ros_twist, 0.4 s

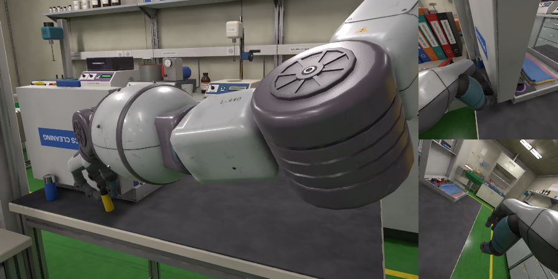R 490 -71 208, 31 16 -94, 83 44 35, 46, tips 21 25 153, 30 91 155, 6 91 155. L 578 635 62, 22 -38 -90, -88 -48 -1, 6, tips 22 -43 153, 29 -63 154, 5 -75 155. Base. Camera -189 880 377, 78 -57 -25, -59 -80 -3

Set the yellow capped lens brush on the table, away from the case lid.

right_twist: {linear: {x: 0.000, y: 0.000, z: 0.000}, angular: {x: 0.00, y: 0.00, z: 0.00}}
right_gripper: {position: 0.046}
right_thumb: {thumb_x: 0.000, thumb_y: 0.000, thumb_z: 0.000}
right_index: {index_x: 0.000, index_y: 0.000, index_z: 0.000}
right_middle: {middle_x: 0.000, middle_y: 0.000, middle_z: 0.000}
left_twist: {linear: {x: -0.136, y: -0.071, z: 0.008}, angular: {x: 0.00, y: 0.00, z: 0.00}}
left_gripper: {position: 0.000}
left_thumb: {thumb_x: 0.000, thumb_y: -0.005, thumb_z: -0.002}
left_index: {index_x: -0.001, index_y: 0.004, index_z: -0.003}
left_middle: {middle_x: 0.001, middle_y: 0.003, middle_z: 0.000}
cmd_vel: {linear: {x: 0.000, y: 0.000}, angular: {z: 0.000}}
